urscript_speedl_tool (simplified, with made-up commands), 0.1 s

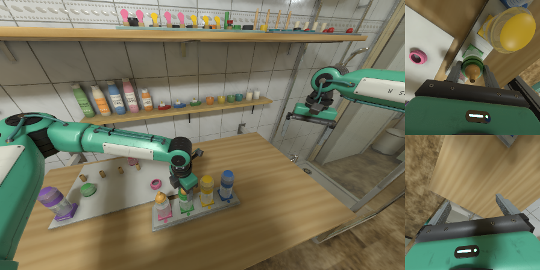R 376 291 427, 0 100 0, -87 0 49, 110. L -69 476 315, 0 100 0, 65 0 -76, 51. Base. Camera 1459, 0 55 83, 100 0 0

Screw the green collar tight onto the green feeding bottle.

right: speedl(in_tool([0.000, 0.000, 0.000, 0.00, 0.00, 0.00]), a=5)
right: rq_move(0)
left: speedl(in_tool([0.000, 0.000, 0.000, 0.00, 0.00, 0.00]), a=5)
left: rq_move(99)
set_base([0.000, 0.000, 0.00])
